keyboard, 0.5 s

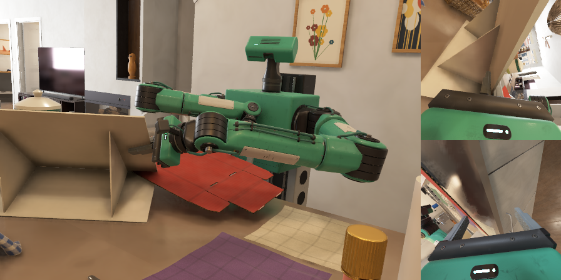R 120 298 1139, -17 70 -70, 50 67 55, 108. L -173 201 831, -87 31 38, -1 -78 62, 3. Base. Camera 1286, 1 20 98, 100 -6 0

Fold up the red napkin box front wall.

L> x3
